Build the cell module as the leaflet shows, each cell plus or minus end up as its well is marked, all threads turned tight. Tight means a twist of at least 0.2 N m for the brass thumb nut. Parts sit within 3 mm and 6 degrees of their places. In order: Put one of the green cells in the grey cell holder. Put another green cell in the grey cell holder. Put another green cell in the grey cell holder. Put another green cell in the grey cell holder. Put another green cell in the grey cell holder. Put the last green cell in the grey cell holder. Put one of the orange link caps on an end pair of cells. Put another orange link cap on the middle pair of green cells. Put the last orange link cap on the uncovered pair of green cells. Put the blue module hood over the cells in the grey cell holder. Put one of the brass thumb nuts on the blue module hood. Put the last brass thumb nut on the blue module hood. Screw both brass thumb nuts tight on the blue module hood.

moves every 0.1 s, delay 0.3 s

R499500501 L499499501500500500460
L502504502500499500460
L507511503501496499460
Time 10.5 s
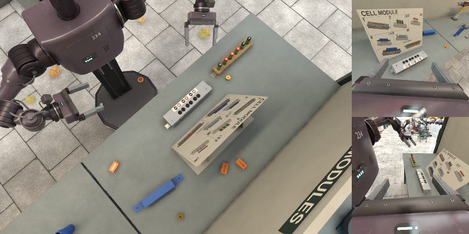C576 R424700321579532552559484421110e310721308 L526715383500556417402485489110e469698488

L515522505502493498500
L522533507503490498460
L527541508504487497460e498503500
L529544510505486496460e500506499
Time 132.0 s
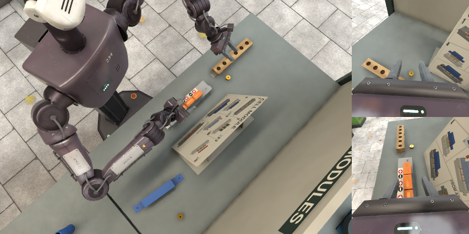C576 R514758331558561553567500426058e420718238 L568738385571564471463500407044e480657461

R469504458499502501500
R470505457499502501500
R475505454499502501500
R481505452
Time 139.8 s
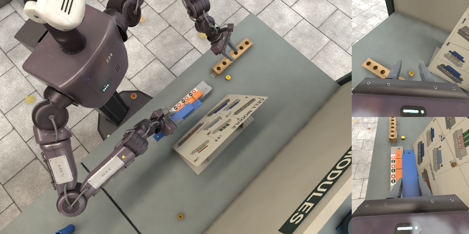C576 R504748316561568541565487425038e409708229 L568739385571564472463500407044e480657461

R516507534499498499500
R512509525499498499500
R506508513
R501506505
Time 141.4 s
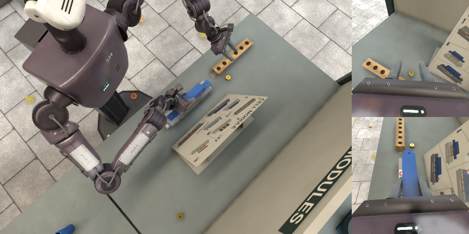C576 R516757341561568541568483428038e434718246 L568739385571564472463500407044e480657461

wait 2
R499501500
R499503499
R498505499
R499505499
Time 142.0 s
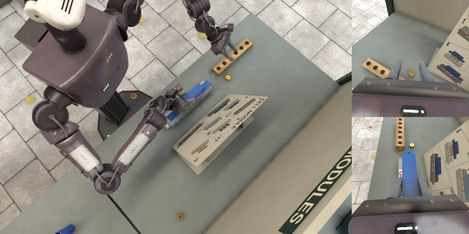C576 R516757340561568541568483428038e433718246 L568739385571564472463500407044e480657461

R500503498
R501501497501500501500
R501501497505500505500
R501503497509500508500
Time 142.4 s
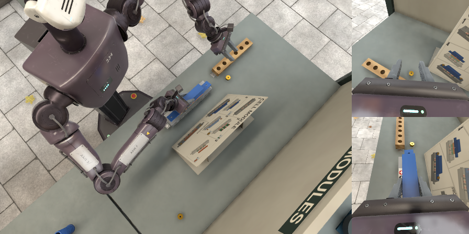C576 R516760340561568541568483428038e433719246 L568739385571564472463500407044e480657461

R501507497508500508500
R500510498506500505500
R498510500503500502500
R498510500
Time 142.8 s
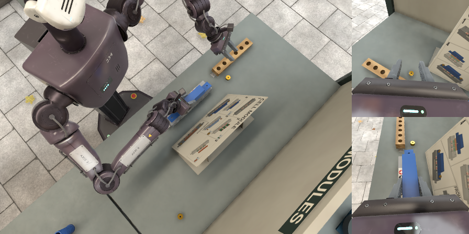C576 R517761339556569546569493428038e432719245 L568739385571564472463500407044e480657461

R499509500
R499508500
R498508499
R498506499
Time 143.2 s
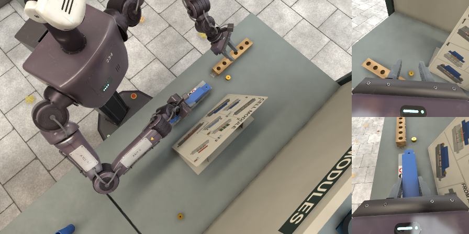C576 R518766339553569550569500427038e431720246 L568739385571564472463500407044e480657461

R499503499
hold
hold
R499500500500500500518
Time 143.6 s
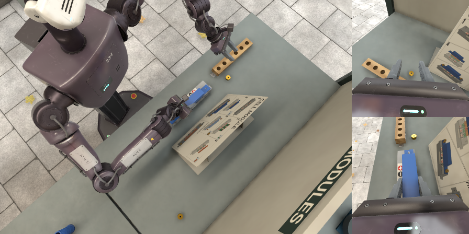C576 R518770339553569550569500427038e430722246 L568739385571564472463500407044e480657461

hold
hold
hold
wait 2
R498496499 L498502499500501500500
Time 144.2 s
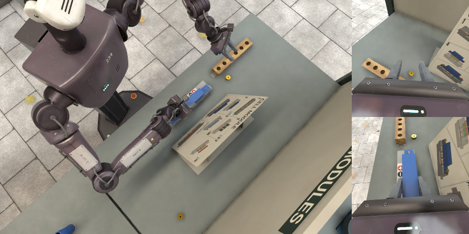C576 R518770339553569550569500427040e430722246 L568739385571564472463500407044e480657461

R497491498 L499508498500503500500
R496483497 L500518497500507499500
R494473496 L501530496500511499500
R489469491 L501541494500514500500
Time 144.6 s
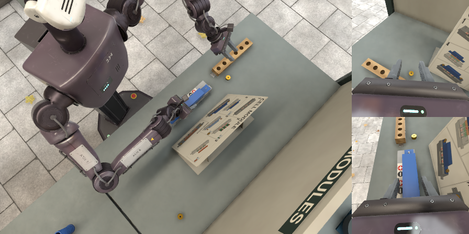C576 R518769339553569550569500427056e430722246 L568739385571564471463499407044e480657461

R483470484 L501546493500516499500
R477475479 L501546493499517499500
R474482477 L500542494499516499500
R476489480 L499534495500512499500
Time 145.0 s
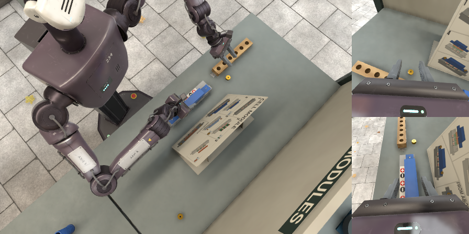C576 R515759336553569550569500427056e430718243 L569752383566564460449500414044e485664460

R483494486500500501500 L499522496500508499500
R491496492 L500511498500504500500
hold
L499499500
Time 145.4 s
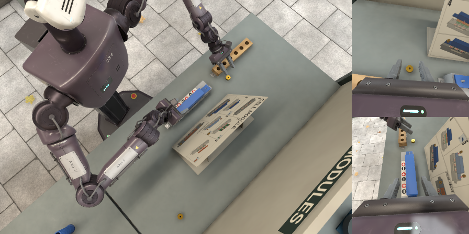C576 R505751327553569550569500427056e420713234 L570771380555563446430500428044e490678458

hold
hold
hold
hold
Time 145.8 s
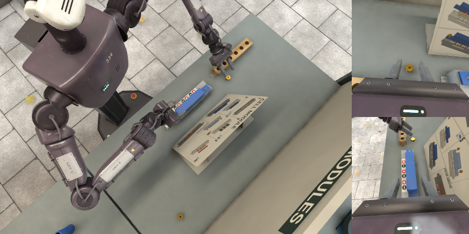C576 R503750325552569550569500427056e419712233 L570775380553563444428500431044e490681458

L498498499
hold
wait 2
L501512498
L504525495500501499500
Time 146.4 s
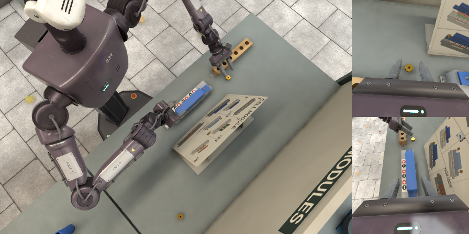C576 R503750325552569550569500427056e419712233 L570774380553563444428500431044e490680458

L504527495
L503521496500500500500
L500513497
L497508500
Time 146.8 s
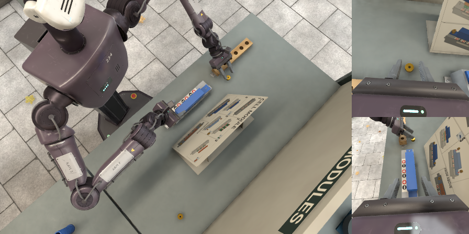C576 R503750325552569550569500427056e419712233 L572782378553563443427500432044e491686456

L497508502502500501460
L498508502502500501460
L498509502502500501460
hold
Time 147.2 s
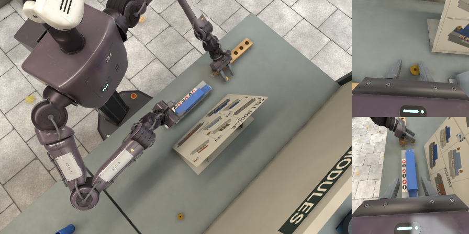C576 R503750325553569550569500427056e419712233 L573785377554562442427500432044e492692455

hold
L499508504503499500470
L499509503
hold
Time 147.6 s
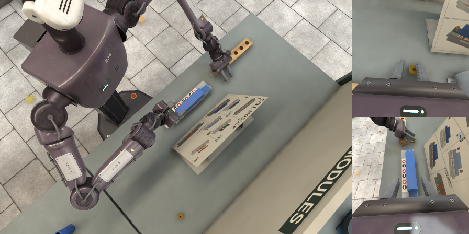C576 R503750325553569550569500427056e419712233 L572785377553561442427499432023e492692455

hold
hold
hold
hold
